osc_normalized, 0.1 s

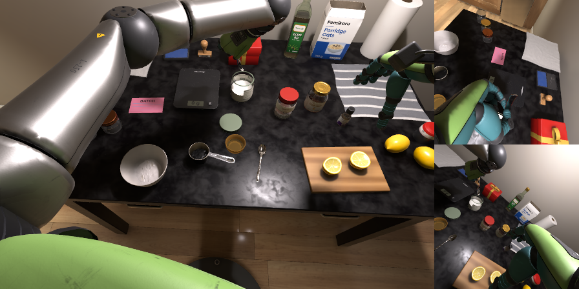R 531 -140 337, 0 0 -100, 92 39 0, 96, tips 15 -12 123, 21 106 124, 4 106 125, -13 107 122, -28 104 102. L 742 229 240, 72 22 -66, 62 -63 47, 0, tips 18 -38 106, 19 -52 108, 6 -45 63, -10 -43 56, -22 -42 51. Camera 114 26 687, 49 20 -85, 37 -93 0

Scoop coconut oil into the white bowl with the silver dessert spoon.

[0.000, 0.000, 0.000, 0.000, 0.000, 0.000, -1.00, 0.000, 0.000, 0.000, 0.000, 0.000, 0.000, 0.000, 0.000, 0.000, 0.000, 0.000, 0.000, 0.000, 0.000, 0.000, 0.012, -0.005, -0.083, 0.037, 0.020, -0.001, 1.00, 0.000, 0.000, 0.000, 0.000, 0.000, 0.000, 0.000, 0.000, 0.000, 0.000, 0.000, 0.000, 0.000, 0.000, 0.000]
